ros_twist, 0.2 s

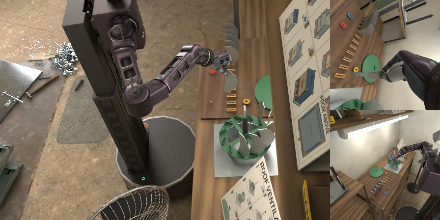R 440 -238 242, 42 -25 -87, 55 84 2, 0, tips 13 32 105, 15 42 105, 6 38 54, -9 35 48, -18 35 44. Base. Camera 379 -1284 1356, -13 62 -77, 98 -2 -18

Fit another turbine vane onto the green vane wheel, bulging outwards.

twist: {linear: {x: -0.062, y: -0.239, z: 0.060}, angular: {x: 0.00, y: -0.06, z: -0.78}}
gripper: {position: 0.000}
thumb: {thumb_x: 0.000, thumb_y: 0.000, thumb_z: 0.000}
index: {index_x: 0.000, index_y: 0.000, index_z: 0.000}
middle: {middle_x: 0.000, middle_y: 0.000, middle_z: 0.000}
ring: {ring_x: 0.000, ring_y: 0.000, ring_z: 0.000}
little: {little_x: 0.000, little_y: 0.000, little_z: 0.000}
cmd_vel: {linear: {x: 0.000, y: 0.000}, angular: {z: 0.00}}
